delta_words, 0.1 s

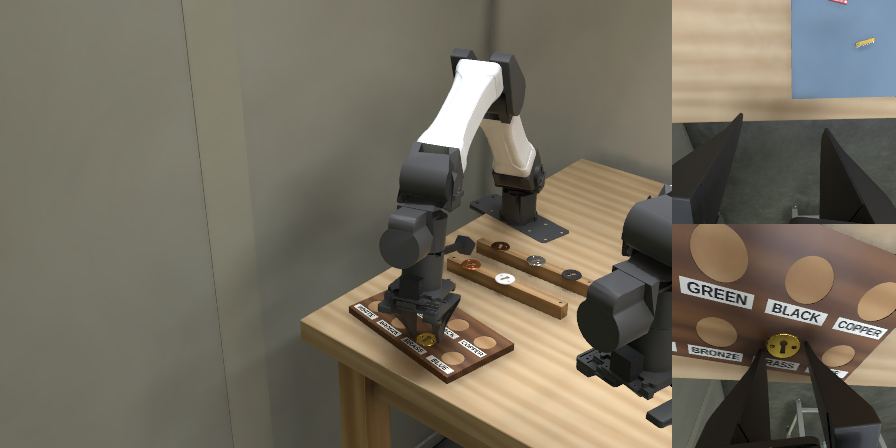R 102 806 1161, -9 98 -18, 90 0 -44, 38. L 358 719 872, 1 100 2, 52 1 -85, 75. Camera 832, -2 47 88, 100 4 0

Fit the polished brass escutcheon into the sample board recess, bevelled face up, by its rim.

R right 1 down 1 away 2 tipaway 0 open 6
